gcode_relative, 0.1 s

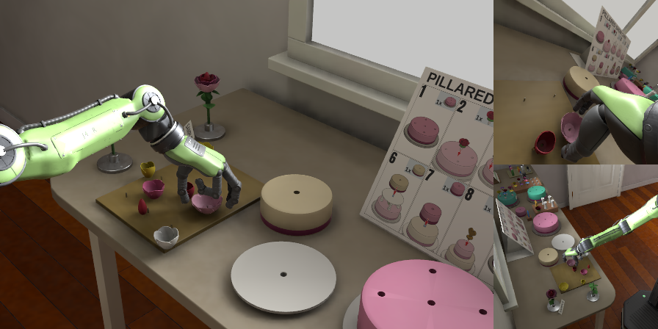R 476 -484 36, 1 -2 -100, 47 -88 2, 70, tips 15 5 124, 24 89 125, 6 90 125, -10 40 66. Base. Camera -314 -1122 734, 70 48 -52, 57 -82 0

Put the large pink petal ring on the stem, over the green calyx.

G91 G1 X-0.3 Y-0.4 Z-0.3 A0.0 B0.0 C0.0 S68.2
M100 (thumb) 0.0 3.2 0.0
M100 (index) 0.0 -2.6 0.1
M100 (middle) 0.0 -4.2 0.0
